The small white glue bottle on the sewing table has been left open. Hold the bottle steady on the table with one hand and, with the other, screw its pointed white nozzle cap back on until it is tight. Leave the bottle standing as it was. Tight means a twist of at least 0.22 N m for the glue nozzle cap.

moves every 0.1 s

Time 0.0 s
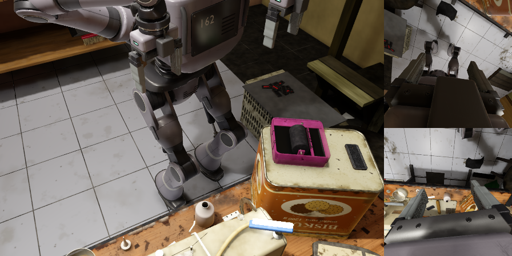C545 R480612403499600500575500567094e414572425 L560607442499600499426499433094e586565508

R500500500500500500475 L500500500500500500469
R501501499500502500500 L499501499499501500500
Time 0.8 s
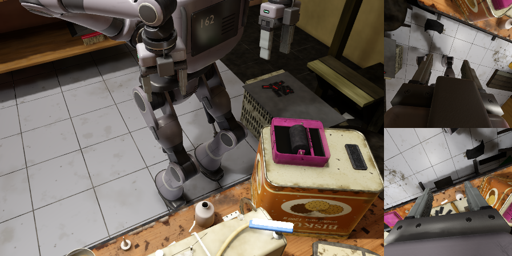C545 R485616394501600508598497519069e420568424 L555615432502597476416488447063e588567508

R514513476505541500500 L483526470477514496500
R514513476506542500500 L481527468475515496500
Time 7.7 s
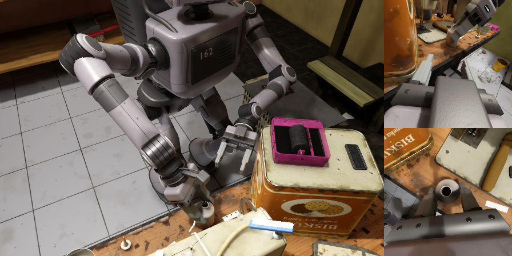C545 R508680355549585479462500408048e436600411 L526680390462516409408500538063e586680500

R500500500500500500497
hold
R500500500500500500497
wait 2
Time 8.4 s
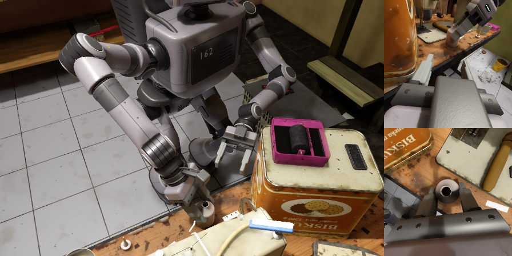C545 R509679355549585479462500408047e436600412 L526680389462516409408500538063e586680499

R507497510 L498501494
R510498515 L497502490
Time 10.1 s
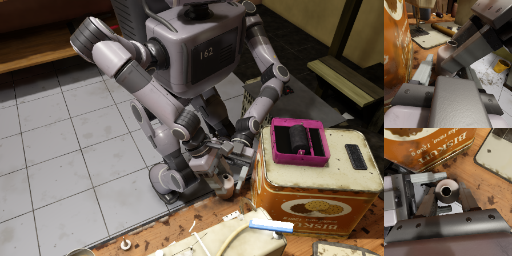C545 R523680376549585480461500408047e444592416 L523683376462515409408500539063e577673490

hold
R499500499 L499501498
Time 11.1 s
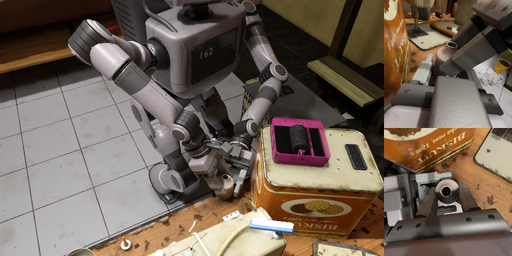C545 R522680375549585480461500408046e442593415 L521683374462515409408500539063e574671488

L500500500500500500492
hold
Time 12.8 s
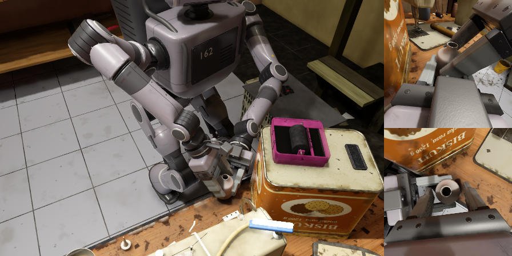C545 R522680375549585480461500408068e442593415 L521683374462515409408500539047e574671488

hold
R500498500 L500500500500500500492
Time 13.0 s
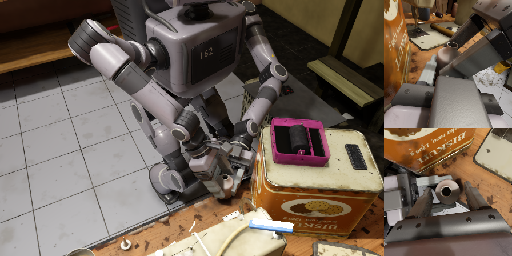C545 R522680375549585480461500408068e442593415 L521683374462515409408500539047e574671488

R500492500e492502500
R499483500e485504501
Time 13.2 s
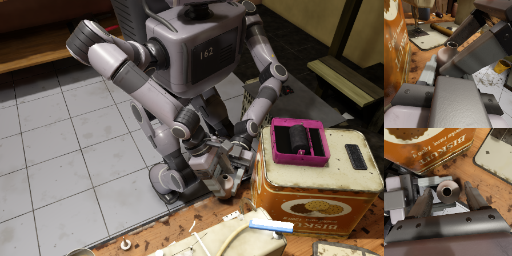C545 R522678375549585480462500408068e441594415 L521683374462515409408500539047e574671488

R498472498
R490467493
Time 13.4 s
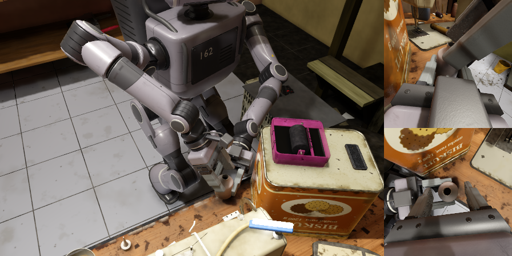C545 R521670375549585480461500408068e437594416 L521683374462515409408500539047e574671488

R473472483500501500500
R459481474
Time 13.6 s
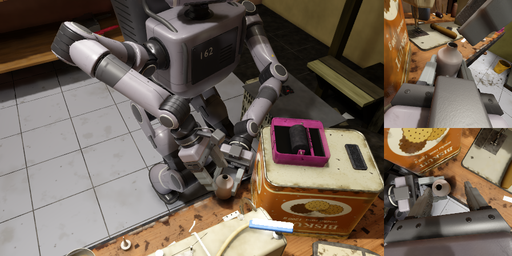C545 R514665370549585479461500408068e431596417 L521683374462515409408500539047e574671488

R454489470500502500500
R452495469500502500492
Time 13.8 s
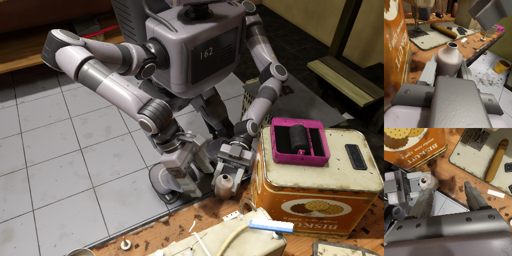C545 R504662364549585479459500409068e423600418 L521683374462515409408500539047e574671488

R451499468500502500500
R451502468499503501492
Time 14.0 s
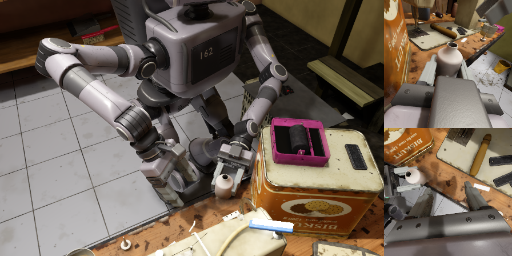C545 R493662357549584478458501409060e416606419 L521683374462515409408500539047e574671488

R451506468499503501500
R451510468500502501492
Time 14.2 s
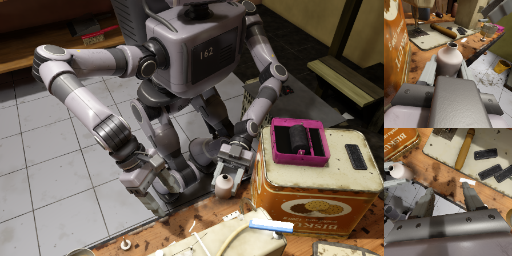C545 R485663352548584477457500410060e412611419 L521683374462515409408500539047e574671488

R452514469500502501500 L500501500
R456516472500503501492 L500501500
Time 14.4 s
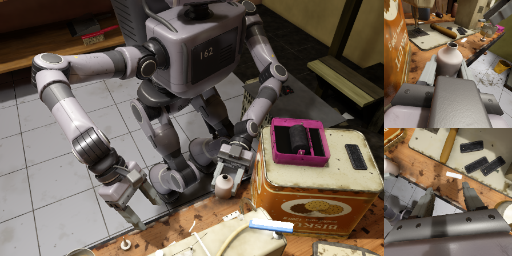C545 R472667344548585476455500411060e409617418 L521683374462515409408500539047e574671488

R462515476 Le501497499
R470513481499502501500
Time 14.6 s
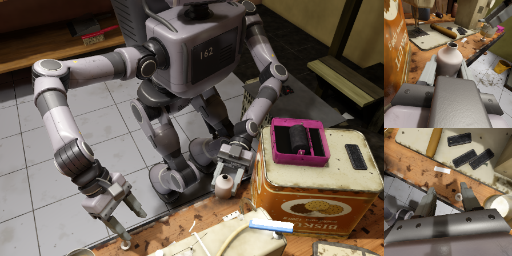C545 R466669340547585476454501411052e408621417 L521683374462515409408500539047e574671488

R481509487499501500492
R490504493500501500500
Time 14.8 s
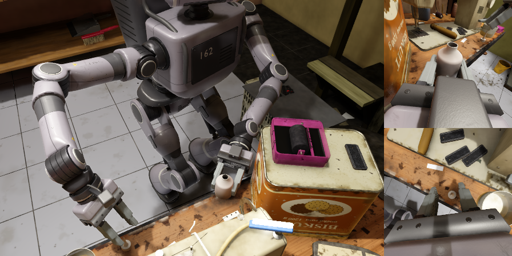C545 R461672336547585475453500412044e408623417 L521683374462515409408500539047e574670488

R496502497
hold
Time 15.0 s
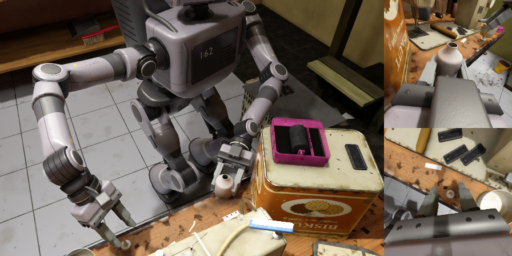C545 R460672336547585475453500412044e408623417 L521683374462515409408500539047e574670488

hold
R500504500
R500509500500500500497
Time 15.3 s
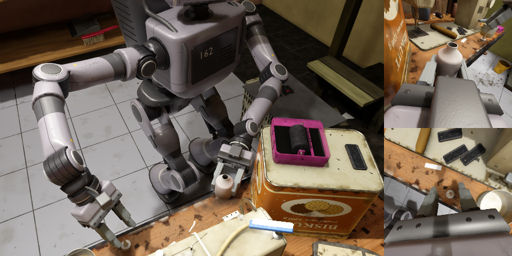C545 R460673336547585475453500412044e408623417 L521683374462515409408500539047e574670488

R500517501
R500524501
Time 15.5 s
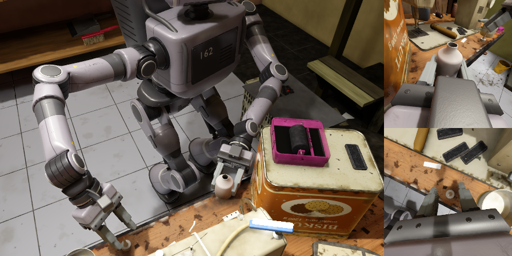C545 R460676336547585475453500412044e408625417 L521683374462515409408500539047e574670488

R500525500
R500523500
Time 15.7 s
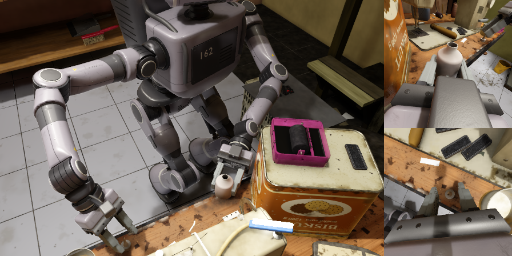C545 R460682336547585475453500412041e407628416 L521683374462515409408500539047e574670488

R500517500
R500510500
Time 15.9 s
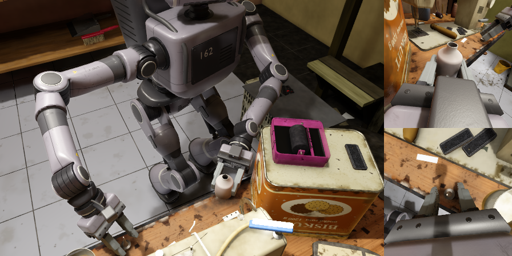C545 R460686336547585475453500412041e407630416 L521683374462515409408500539047e574670488

R500504500
hold
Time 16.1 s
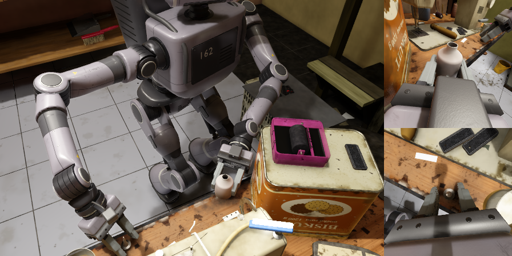C545 R460687336547585475453500412041e407630416 L521683374462515409408500539047e574670488

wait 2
R500501500
R500502500
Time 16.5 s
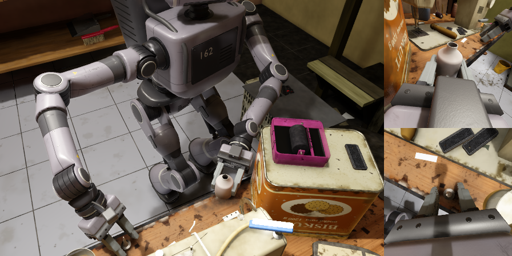C545 R460687336547585475453500412041e407630416 L521683374462515409408500539047e574670488

R500503500
hold
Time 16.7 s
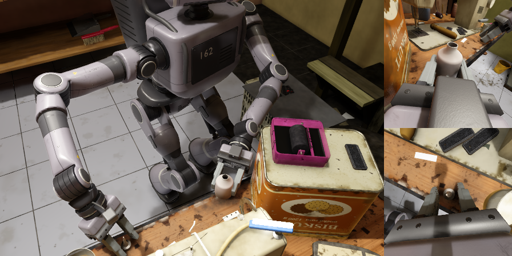C545 R460687336547585475453500412041e407630416 L521683374462515409408500539047e574670488

R500502500
R500502500500500500493
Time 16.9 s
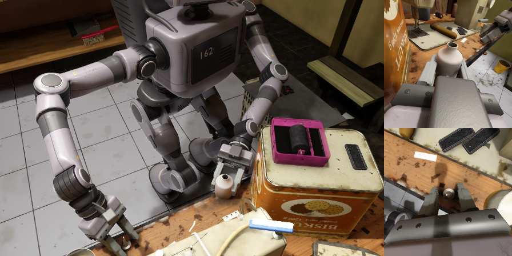C545 R460688336547585475453500412041e407631416 L521683374462515409408500539047e574670488

hold
R500501500500500500493
hold
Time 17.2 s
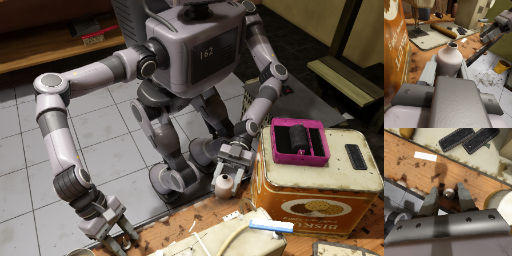C545 R460688336547585475453500412041e407631416 L521683374462515409408500539047e574670488

hold
R500501499500500500493
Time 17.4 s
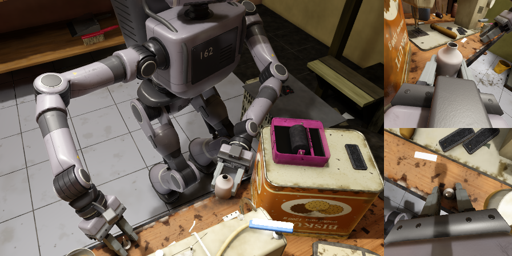C545 R460688336547585475453500412027e407631416 L521683374462515409408500539047e574670488

hold
R500501499500500500493
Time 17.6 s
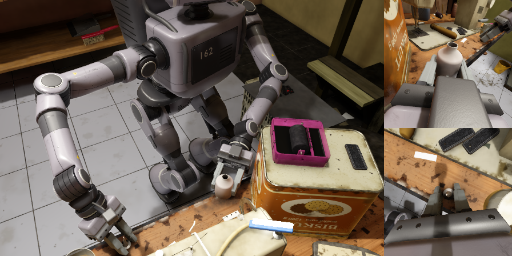C545 R460688336547585475453500412024e407631416 L521683374462515409408500539047e574670488

hold
R500501500500500500493
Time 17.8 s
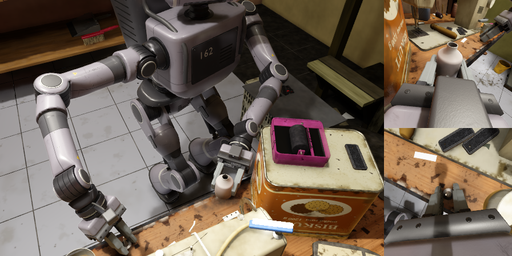C545 R460688336547585475453500412024e407631416 L521683374462515409408500539047e574670488

R500502500
R500502500500500500493
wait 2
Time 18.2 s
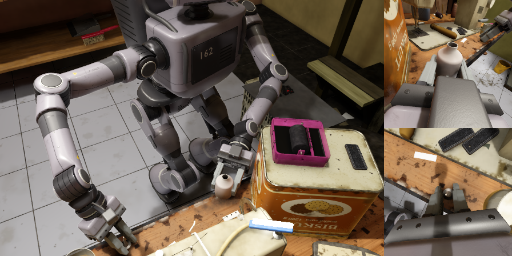C545 R460688336547585475453500412024e407631416 L521683374462515409408500539047e574670488

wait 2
R500496500
R501491500
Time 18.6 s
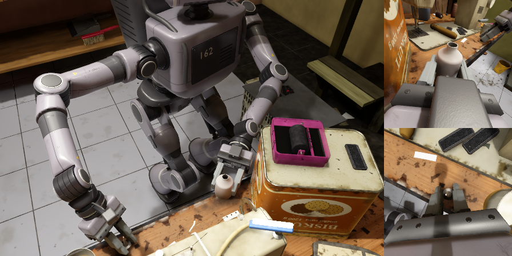C545 R460687336547585475453500412024e407631416 L521683374462515409408500539047e574670488

R504480502
R508470505500498500500
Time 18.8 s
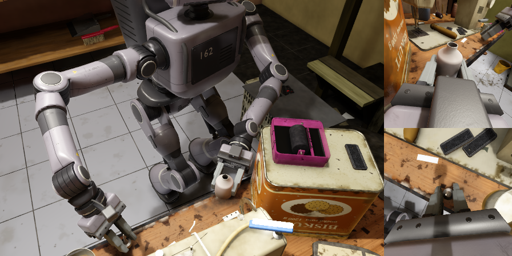C545 R461685336547585475453500412024e407628416 L521683374462515409408500539047e574670488

R519466511500490501500
R530467518500482501500
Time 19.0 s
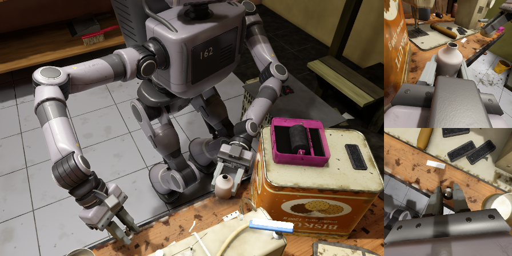C545 R465676339548585478459500409024e408625416 L521683374462515409408500539047e574670488

R538473523500477500500
R542478526500475499500
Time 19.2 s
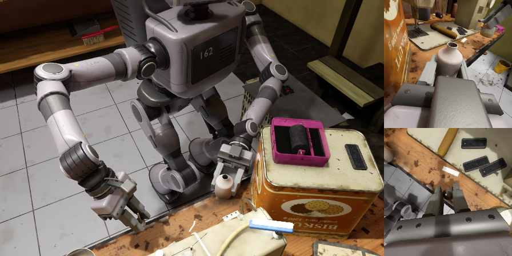C545 R470671342550585484470499405024e411621415 L521683374462515409408500539047e574670488

R544487528501474500500
R545494529501474500500
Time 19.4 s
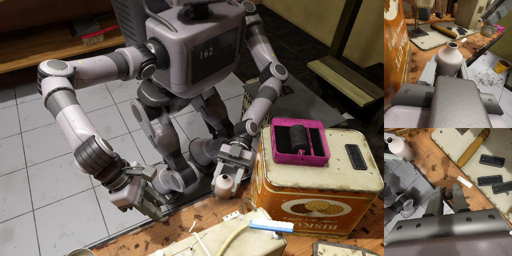C545 R482666350552585497494500400024e415617413 L521683374462515409408500539047e574670488

R546499529500474499500
R545501529500474499500
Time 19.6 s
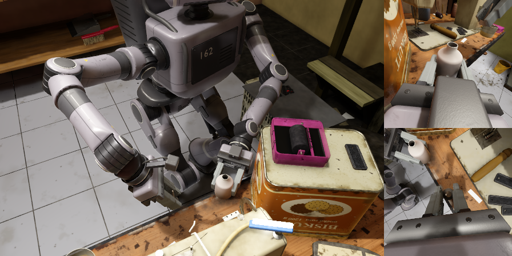C545 R490665355552585505509500400024e421615410 L521683374462515409408500539047e574670488

R544501528500475500500
R543501527500475500500
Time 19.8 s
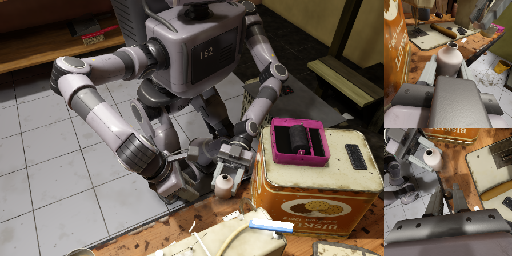C545 R502666363550585517533500406024e428612408 L521683374462515409408500539047e574670488

R538502524500478500500
R531502520500482499500
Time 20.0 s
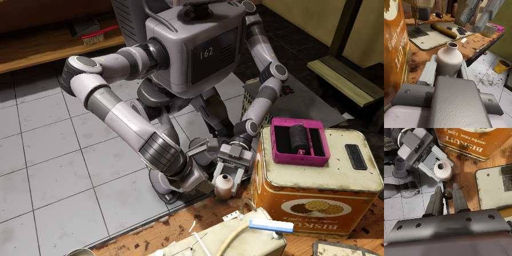C545 R511666368546585526549500413024e436611405 L521683374462515409408500539047e574670488

R521501514500488499500
R512501507500493500500
